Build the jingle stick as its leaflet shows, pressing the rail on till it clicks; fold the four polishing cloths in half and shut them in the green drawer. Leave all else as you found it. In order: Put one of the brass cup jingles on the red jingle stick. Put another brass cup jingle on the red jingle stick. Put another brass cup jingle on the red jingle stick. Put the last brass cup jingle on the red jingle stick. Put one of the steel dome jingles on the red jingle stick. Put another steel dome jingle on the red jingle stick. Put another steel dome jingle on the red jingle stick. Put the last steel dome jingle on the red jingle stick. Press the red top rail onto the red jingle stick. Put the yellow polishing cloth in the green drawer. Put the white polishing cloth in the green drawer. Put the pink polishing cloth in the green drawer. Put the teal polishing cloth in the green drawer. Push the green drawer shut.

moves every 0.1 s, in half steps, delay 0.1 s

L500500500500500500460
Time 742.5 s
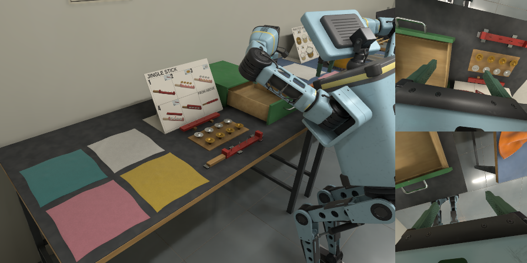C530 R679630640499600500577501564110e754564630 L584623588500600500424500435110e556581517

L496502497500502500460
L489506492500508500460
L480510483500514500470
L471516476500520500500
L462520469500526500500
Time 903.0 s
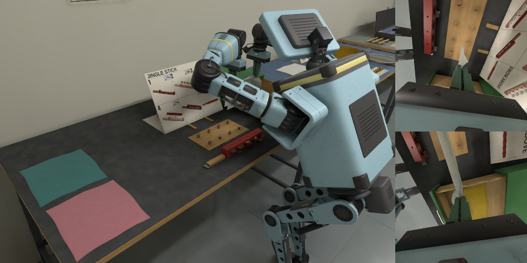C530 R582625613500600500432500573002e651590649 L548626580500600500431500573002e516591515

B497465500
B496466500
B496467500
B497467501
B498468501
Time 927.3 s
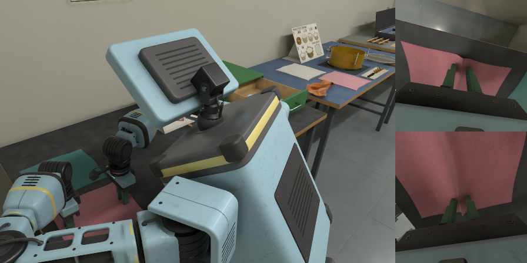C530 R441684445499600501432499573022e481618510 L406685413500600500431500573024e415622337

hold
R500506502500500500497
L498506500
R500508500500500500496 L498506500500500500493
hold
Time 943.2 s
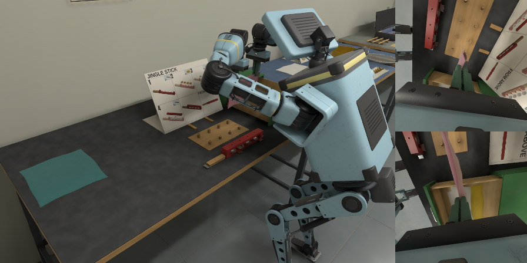C530 R582626616499600500425499566002e646590658 L550626581500600500425500566002e523592512

B497480496
B497482496
B498484496
B498485496
B498487497
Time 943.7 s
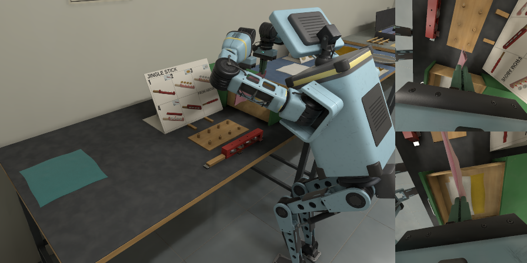C530 R591626624499600500426499567002e656590664 L559626589500600500426500567002e531592521

B498489498
B499491498
B499492498
B499494499
B499497500
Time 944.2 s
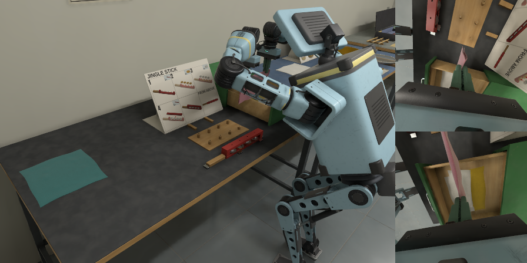C530 R596626628499600500427499568002e660590668 L563626593500600500427500568002e534592525

hold
B500499499
hold
B500498500
B500497500
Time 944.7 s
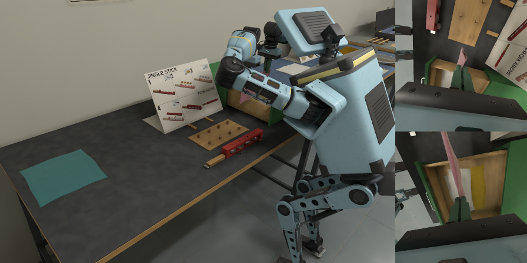C530 R597626629499600500427499568002e661590668 L564626594500600500427500568002e535592525

B499496499
B499495499
B499494499
B499493498
B499493498
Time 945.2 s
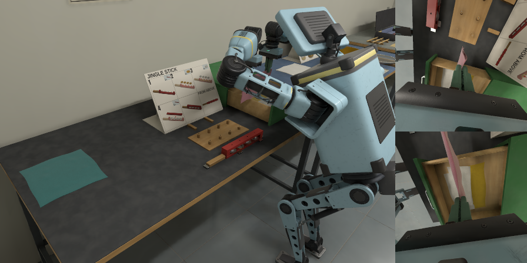C530 R599626630499600501427499568002e663590669 L566626596500600500427500568002e537592527

B499493498
B499492498
B499491498
B499490498
B499490498
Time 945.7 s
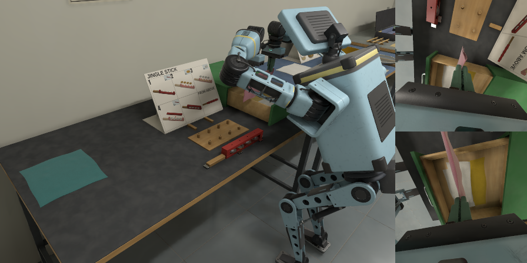C530 R603626634499600501428499569002e668590673 L570626600500600500427500569002e541592532

B498490498
B498490498
B498490498
B499490498
B499489497
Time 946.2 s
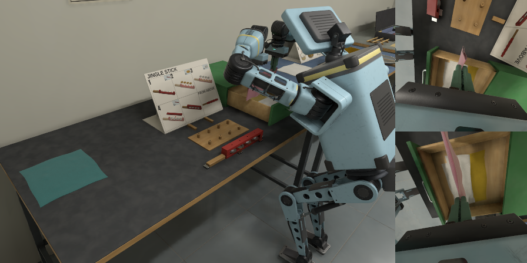C530 R608626637499600501428499569002e673590676 L575626603500600500428500569002e544592535

B499489497
B498490498
B498490498
B498490498
B499491498
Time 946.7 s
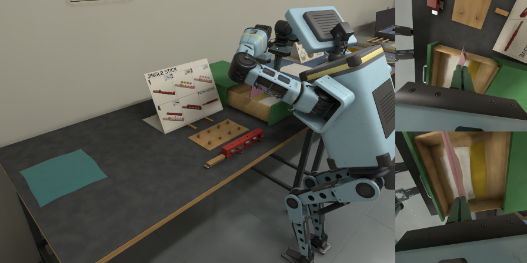C530 R614626642499600501429499570002e680590680 L580626608500600500429500570002e550592541

B499491498
B499492498
B499492498
B499493498
B499494499
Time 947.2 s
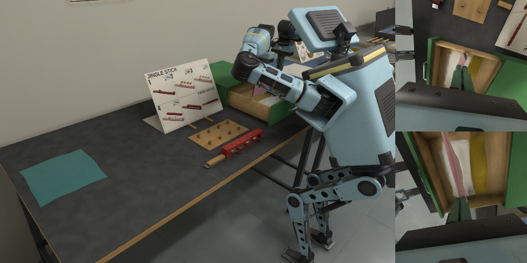C530 R618626645499600501429499571002e684590683 L585626612500600500429500571002e553592545

B499494499
B499495499
B499496499
B500497499
B500498499
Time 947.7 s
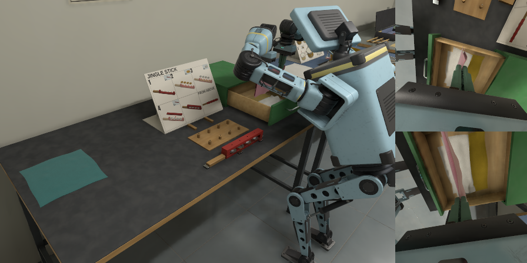C530 R621626647499600500429499571002e686590684 L587626614500600500429500571002e555592546

hold
hold
hold
hold
hold
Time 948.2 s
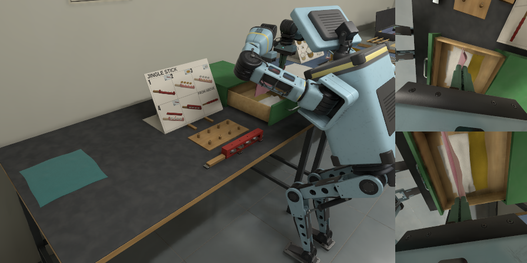C530 R621626648499600501430499571002e687590684 L587626614500600500429500571002e555592547

hold
hold
hold
hold
hold
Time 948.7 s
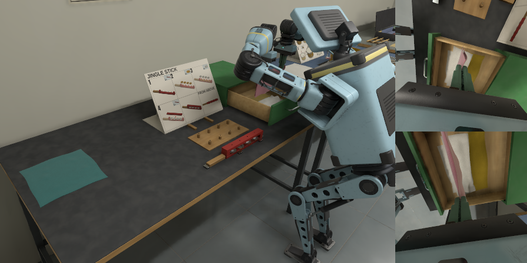C530 R621626648499600501430499571002e687590684 L587626614500600500429500571002e555592547

hold
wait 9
R497502504500504500500 L495500505500504500500
R495506509500506500500 L492502513500506500500
R489510519 L487508522
R486512528 L484512528500502502500
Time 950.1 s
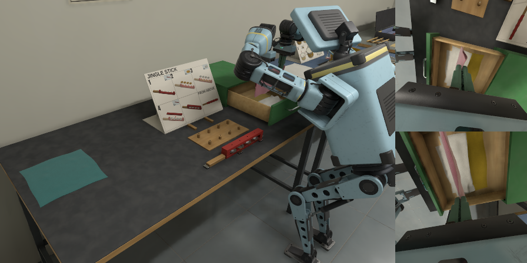C530 R620627650499600501431499573002e687591684 L586627617500600500431500573002e556592549

R481514534 L481512534
R479514538 L479512538
R479514540 L477514539
R477514539 L477516539
R477516539 L479516538
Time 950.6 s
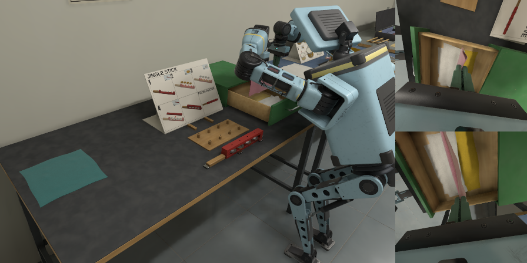C530 R614631660499600500431499573002e685595685 L580631627500600500432500573002e557595556

R479514538 L479514538e511502526
R479514538500502500500e492504497 L479514540e512500528
R479514540e492504497 L479512540
R477514539e488508496 L477514537
R477516537e488510496 L477514537
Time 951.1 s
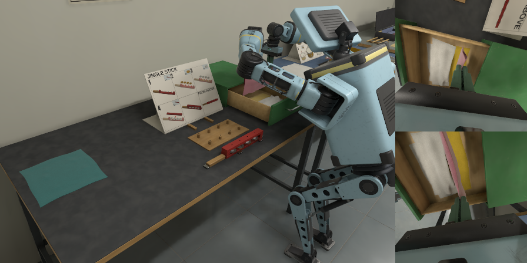C530 R608635671500600500432500573002e683597684 L574635638500600500432500573002e561596564

R479516538e489506494 L479516540
R479516540 L479516540
R479520536 L479520536500500500500
R482524532 L482524532
R487536522 L487536522
